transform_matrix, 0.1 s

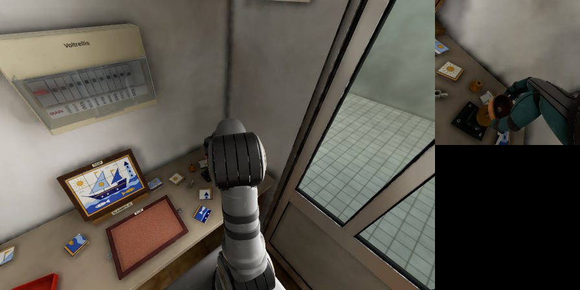R 485 -192 147, 0 0 -100, 99 -10 0, 46, tips 13 8 104, 20 66 105, 5 66 105. Base. Camera 8 110 699, 61 -43 -67, -58 -82 0
matrix: 0.100 0.995 -0.002 0.485 0.995 -0.100 0.000 -0.192 0.000 -0.002 -1.000 0.147; gripper: 0.046; thumb: 0.013 0.008 0.104; index: 0.020 0.066 0.105; middle: 0.005 0.066 0.105
base: 0.000 0.000 0.000

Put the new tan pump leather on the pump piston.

matrix: 0.101 0.995 -0.002 0.485 0.995 -0.101 0.000 -0.192 0.000 -0.002 -1.000 0.130; gripper: 0.032; thumb: 0.013 0.017 0.105; index: 0.019 0.062 0.104; middle: 0.005 0.061 0.104
